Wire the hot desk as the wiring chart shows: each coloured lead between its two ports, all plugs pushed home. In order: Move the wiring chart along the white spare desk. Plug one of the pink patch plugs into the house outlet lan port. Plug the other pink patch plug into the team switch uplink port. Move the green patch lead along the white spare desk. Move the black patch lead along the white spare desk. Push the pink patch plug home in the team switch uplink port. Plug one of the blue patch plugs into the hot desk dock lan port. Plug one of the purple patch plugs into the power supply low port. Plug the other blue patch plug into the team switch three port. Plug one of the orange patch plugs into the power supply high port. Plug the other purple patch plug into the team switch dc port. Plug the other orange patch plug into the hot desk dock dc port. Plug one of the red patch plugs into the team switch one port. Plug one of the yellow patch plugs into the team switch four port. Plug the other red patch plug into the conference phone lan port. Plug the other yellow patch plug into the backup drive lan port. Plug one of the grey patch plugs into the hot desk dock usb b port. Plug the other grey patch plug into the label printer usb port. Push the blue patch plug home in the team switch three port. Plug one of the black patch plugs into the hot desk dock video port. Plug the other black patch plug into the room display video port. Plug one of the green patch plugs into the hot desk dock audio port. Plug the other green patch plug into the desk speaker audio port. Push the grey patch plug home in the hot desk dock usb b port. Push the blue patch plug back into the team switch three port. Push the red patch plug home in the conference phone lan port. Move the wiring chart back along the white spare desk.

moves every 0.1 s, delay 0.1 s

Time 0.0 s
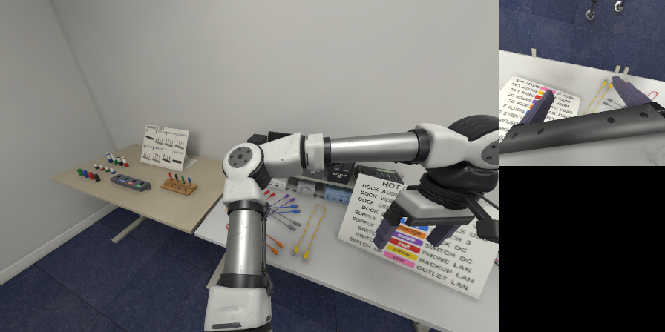C531 R586582306501600499400501495110e501547327 E497530

hold
R500497500
R500490500e500491500
R500482500e500482500
R500478500e500477500
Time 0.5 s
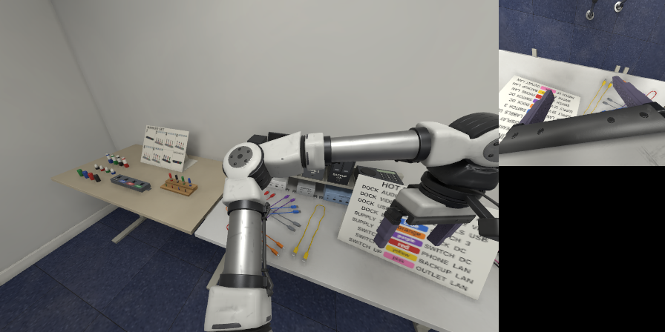C531 R586581306501600499400501495110e501547327 E497530

R500480500e500479500
R500486500e500484501
hold
hold
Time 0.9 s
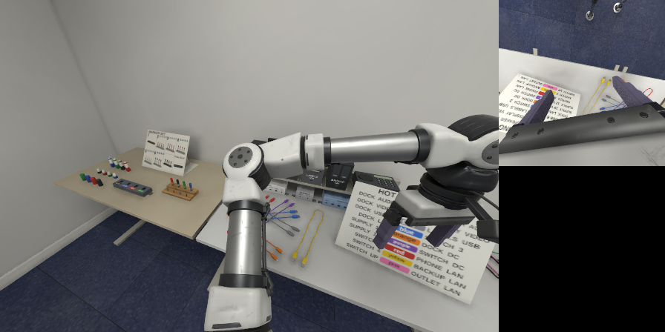C531 R586582306501600499400501495110e501547327 E497530

hold
hold
R500499500
hold
R501500499499499500500
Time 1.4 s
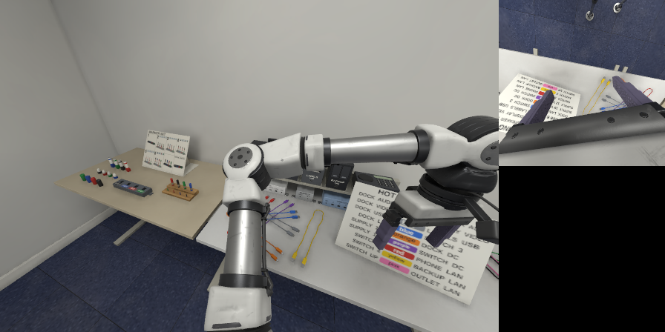C531 R586582306501600499400501495110e501547327 E497530

R501501495497498499500
R502502491494497498500e497503501
R503502487491496497500e495503501
R504502483488494496500e494504501
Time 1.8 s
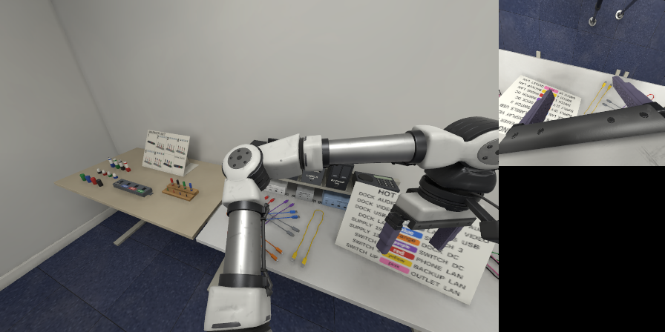C531 R586582303503600493400502492110e500548327 E497530

R505501478485492496500e493507503
R506499474482490496500e493508503
R507495470479488496500e491509503
R507491468476486496500e489512504
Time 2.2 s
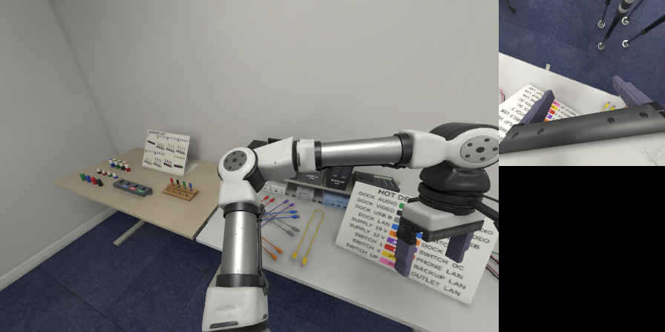C531 R589582293511595472403505478110e498550328 E497530

R508485466472484497500e488512504
R510478466468482499500e488513504
R511471467465480501500e487513503
R512464470463479503500e486513503
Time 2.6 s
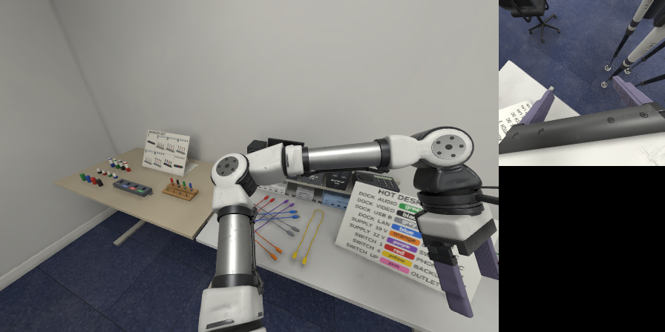C531 R593575279524576440411493455110e493554330 E497530

R513456476460477506500e485515503
R514449483456477508500e485514502
R515445492453477511500e484516502
R517444503451478515500e485516502
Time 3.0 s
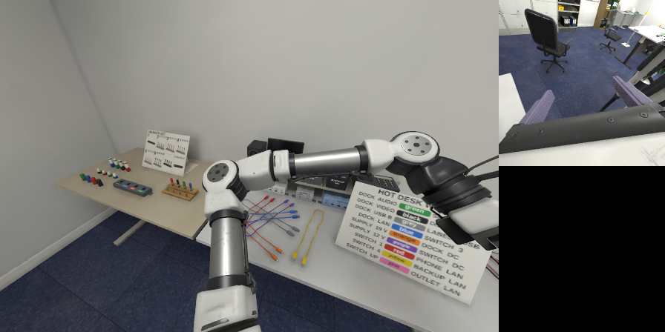C531 R599553270546529416435447446110e486561331 E497530

R518444516448479518500e485515501
R519448528446480520500e484514500
R519456539444481523500e484513499
R520467550441482525500e485514499
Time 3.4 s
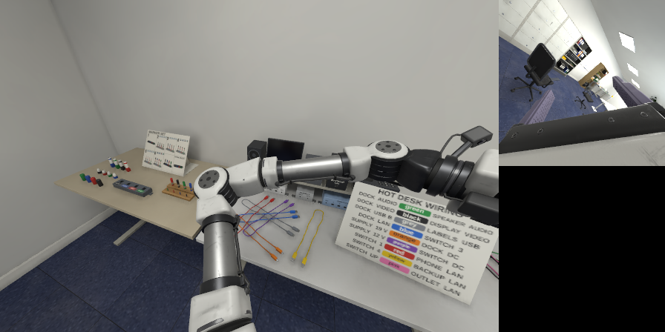C531 R606533278566488425464408482110e481564331 E497530

R520480559439484527500e485514499
R518495566438485527500e485512498
R515512569438485528500e484511497
R511529568438485529500
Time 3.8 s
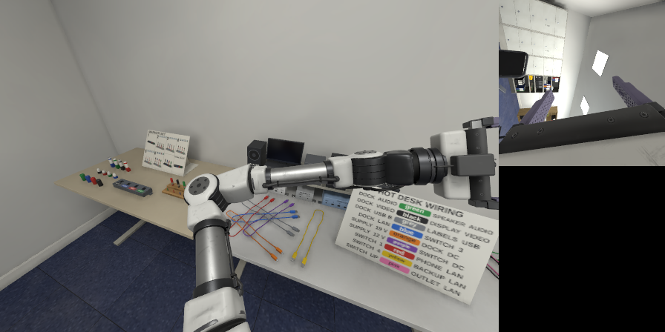C531 R613527303588469465495420560110e475569330 E497530

R506544564439485529500
R499556557442484529500
R491563549447483528500e487505496
R482567541451482528500e486502495
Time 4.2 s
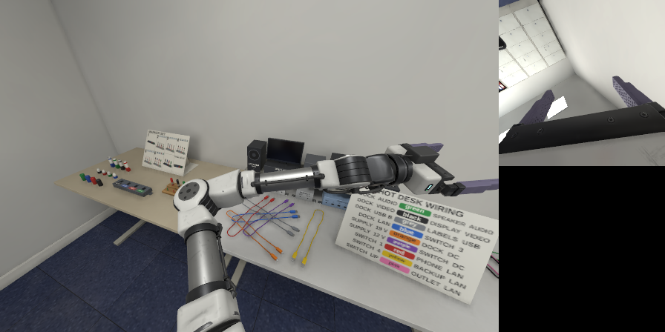C531 R614547329600496505495494600110e469572328 E497530

R474567533456482528500e487497494
R466564528462481528500e489495494
R460558524467480527500e490492494
R454552521471480527500e489488493
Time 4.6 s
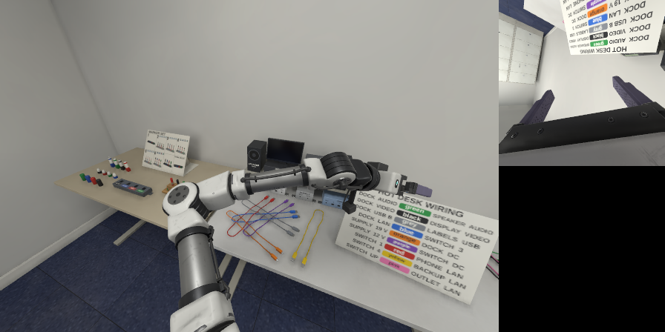C531 R602575342588543519461544581110e463573326 E497530

R449544519475480526500e490487493
R445535517479480525500e491488493
R444528515483481524500e490486492
R444521512485483523500e492484492
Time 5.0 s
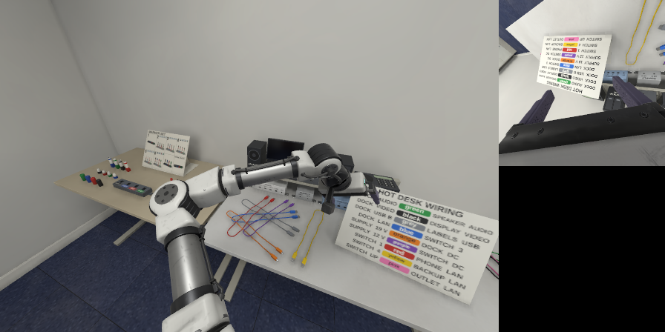C531 R580592349560577520425547547110e458569323 E497530

R445514509486484521500e492485492
R448509506488485520500e494486493
R451506504490486518500e496488494
R455502502491487517500e495489494
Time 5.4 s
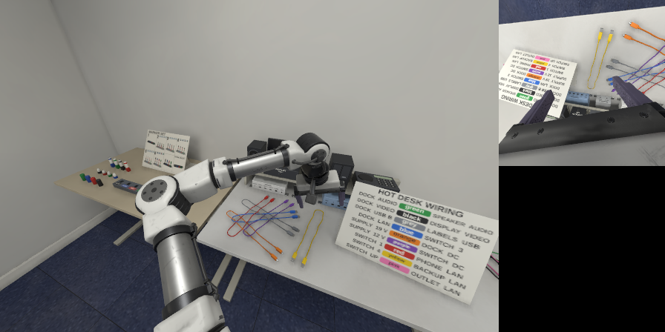C531 R555598352527595512405525517110e454562319 E497530

R460500500492489515500e497490495
R466498498493491513500e497491495
R471497498494492510500e497492495
R476496498495494509500e497493496
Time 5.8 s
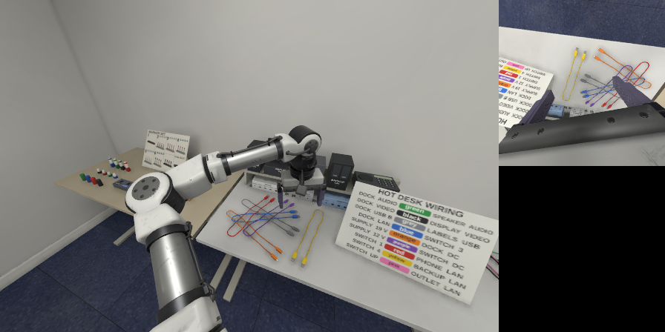C531 R541598351510599505400510502110e453559317 E497530

R481497498496495507500e499495498
R487498499498496505500e499496498
R492499499499498503500e500498499
hold
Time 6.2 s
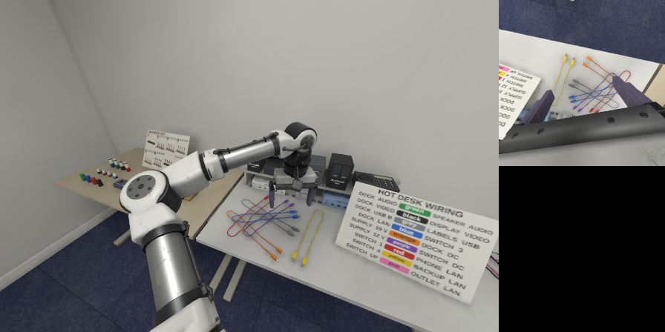C531 R533597350500600500400500495110e452557315 E497530

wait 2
B501499499
B506496495
B515490488
B524483480
